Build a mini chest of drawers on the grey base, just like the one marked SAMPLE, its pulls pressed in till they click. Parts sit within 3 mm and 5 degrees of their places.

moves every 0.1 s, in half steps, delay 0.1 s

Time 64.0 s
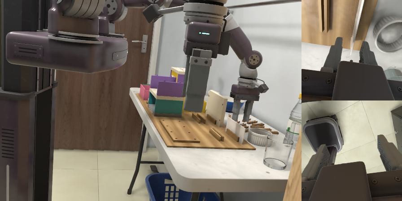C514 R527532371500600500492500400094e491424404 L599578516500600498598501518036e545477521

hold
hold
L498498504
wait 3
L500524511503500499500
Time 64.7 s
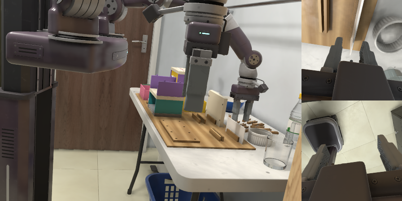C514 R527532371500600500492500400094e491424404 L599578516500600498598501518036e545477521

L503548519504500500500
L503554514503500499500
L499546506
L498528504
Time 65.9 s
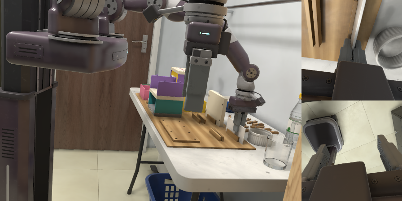C514 R527532371500600500492500400094e491424404 L600590519500600500598500518007e546488522

L499454502
L497428501
L497410501
L496398500
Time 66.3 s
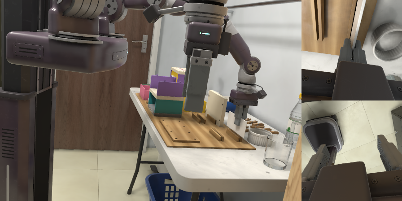C514 R527532371500600500492500400094e491424404 L600578519501600500598499518007e545475522

L496390500
L497388501
L494390504
L485406515
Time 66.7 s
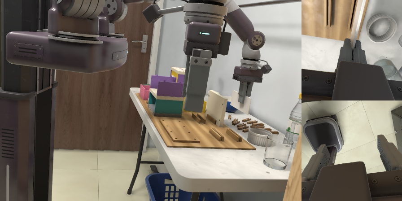C514 R527532371500600500492500400094e491424404 L600555519501600500598499518007e540457522

L476426531
L460450550
L446472568497500501500
L439486580
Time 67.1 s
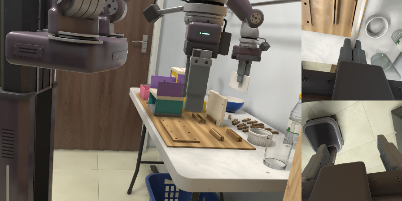C514 R527532371500600500492500400094e491424404 L593541527501600500598500518007e533445528

L433496588497500501500
L432500590497500501500
L433500588497500501500
L430498589
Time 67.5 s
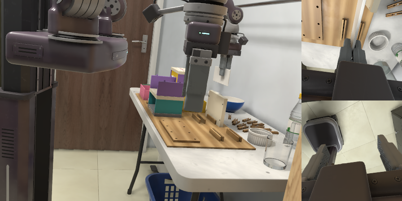C514 R527531372500600500492500400094e491424404 L580540545501600496598500518007e525437539

Re500502500 L430498589497500501500e471476551
L431500588
L432500590499500502500
L429500591499500502500
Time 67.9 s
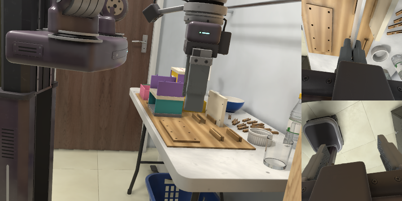C514 R527531372500600500492500400094e491424404 L565540564501600494598500518007e518433550

L432500590497500501500
L433502588
L439506580500500500500
L456518555500500500500
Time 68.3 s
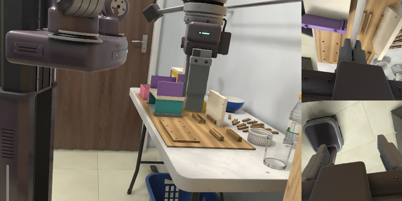C514 R527531372500600500492500400094e491424404 L551541583501600492598500518007e511433560

L477530527
L492522509
L497506501
hold
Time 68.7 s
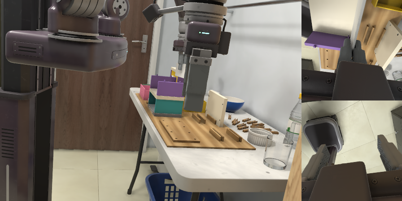C514 R527531372500600499492499400094e491424404 L546545589501600492598500518007e511435564

hold
hold
hold
L500504500
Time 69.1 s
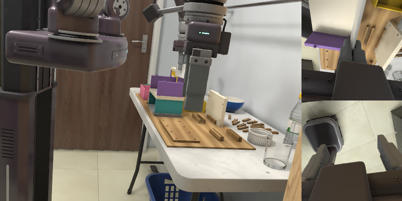C514 R527531372500600499492499400094e491424404 L546545589501600492598500518007e511435564

L501508498
L499510497498498499500
L498512499
L497514503500500500500
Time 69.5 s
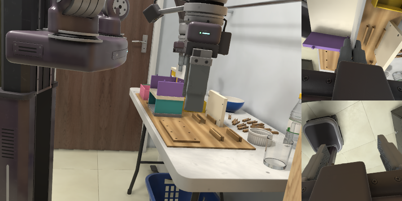C514 R527531372500600499492499400094e491424404 L547547588501600491598500519007e512437565

L498512505
L498512504
L497514501
L497520497506500501500
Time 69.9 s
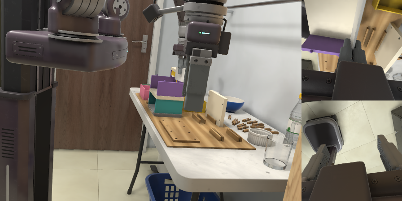C514 R527531372500600499492499400094e491424404 L547551589501600491598501519007e513439566

L499528493513500501500
L501536494513500501500
L499540497508500501500
L496540498504500500500
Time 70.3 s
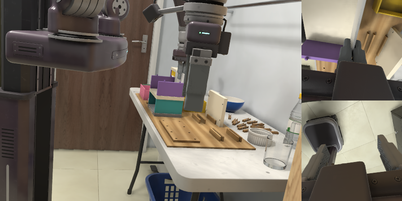C514 R527532372500600499492500400094e491424404 L547558588500600498598501519007e517444565

L498534499503500499500
L498524499
L498514499
hold
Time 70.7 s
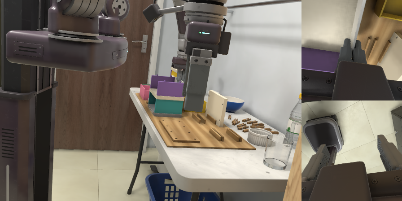C514 R527531372500600499492499400094e491424404 L547565588500600500598500519007e519448566

hold
L497500501
hold
L498500499500500500516
hold
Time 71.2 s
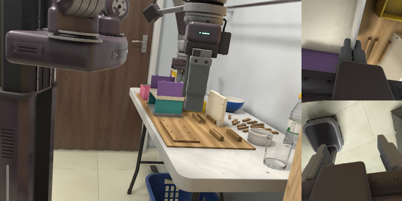C514 R527531372500600499492500400094e491424404 L547565588500600500598500519007e519448566

hold
hold
L497494501
L498470499
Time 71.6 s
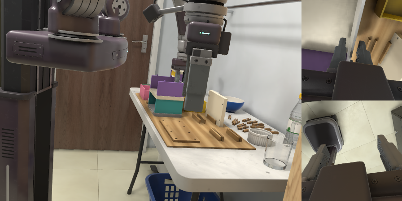C514 R527531372500600499492499400094e491424404 L547566588500600500598500519023e519448566

L503446497500500500523
L520442485
L543450473
L568470460
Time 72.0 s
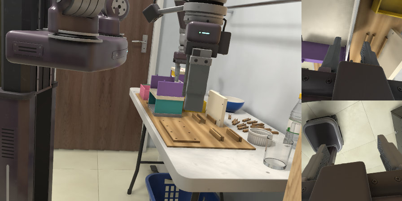C514 R527531372500600499492499400094e491424404 L550555586500600500598500519046e518441561

L583492449
L591500446
L592500444
L589500445
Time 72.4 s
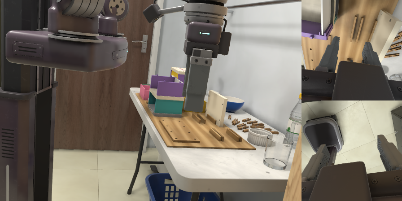C514 R528532372500600499492499400094e491424404 L569553575499600500598501519046e527446553

L589502447498502499500
L575518454
L557536464
L536546479
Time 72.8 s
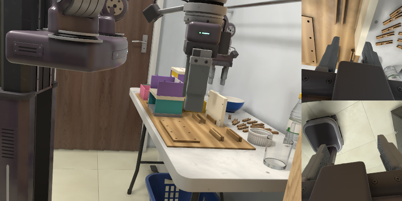C514 R527532372500600499492499400094e491424404 L586556565498600500598502518046e537457548

L512544492
L501528498
hold
L497500501
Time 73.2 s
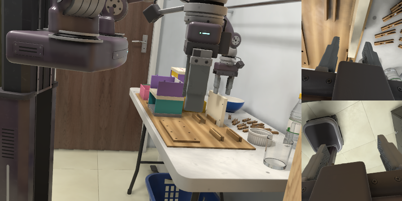C514 R527531372500600499492499400094e491424404 L590563563499600500598501518046e539462548

hold
L499502502
L500514511
L500526520501500498500
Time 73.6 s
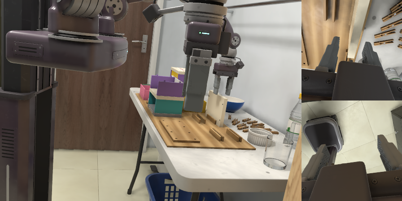C514 R527531372500600500492500400094e491424404 L590564563499600500598501518046e539464548

L501536522
L500544520501500498500
L500542511
L498532504
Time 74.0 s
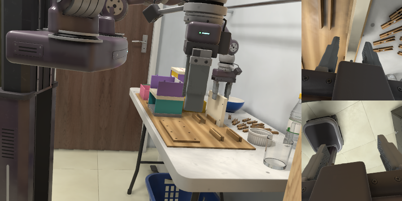C514 R527531372500600499492500400094e491424404 L590573568500600500598500518046e540471551

L497516501
hold
hold
L498498499501500498460
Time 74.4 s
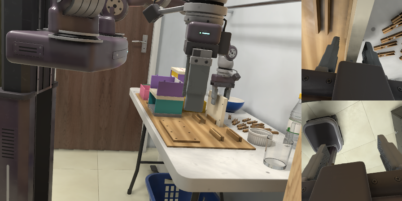C514 R527531372500600499492500400094e491424404 L590576568500600500598500518046e541473551

L498498499501500498460
L498498499500500500460
L498498499500500500480
L498494499
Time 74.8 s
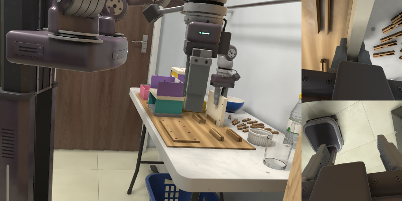C514 R527531372500600499492499400094e491424404 L590577568500600500598500518020e541473551

L497478501
L497458501
L488446503502500495500
L478440510505500485500
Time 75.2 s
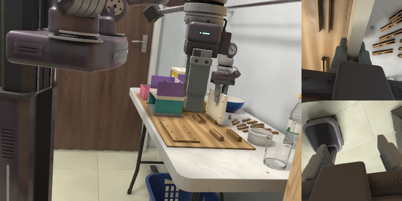C514 R527531372500600499492499400094e491424404 L590571568502600501598498518020e539465551

L465440515509500475500
L456442520513498471500
L452444520514498469500
L452446520514498469500
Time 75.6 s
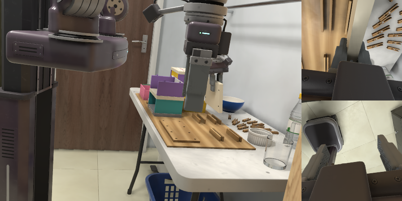C514 R527531372500600499492500400094e491424404 L582558571521597508596477517020e527446550

L453446523515496470500
L454446521517494472500
L453444523517494470500
L450444524517494470500
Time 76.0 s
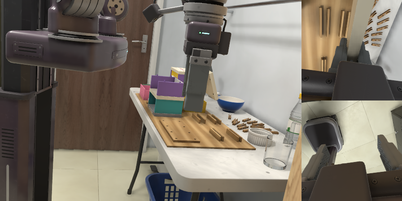C514 R527531372500600499492500400094e491424404 L572546576543588521587453516020e514434549

L450446524517492470500
Re500502500 L452446525517490470500e460472498
L454450521515490470500
L453462517513494471500
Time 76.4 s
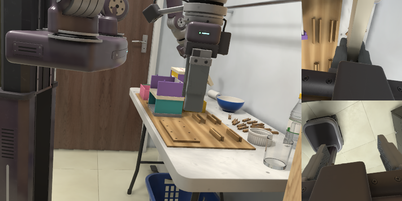C514 R527531372500600499492500400094e491424404 L562535580560572534573433514020e504428548

L449482511509500469500
L448500504506506467500
L449512497504510467500
L446518494502512466500
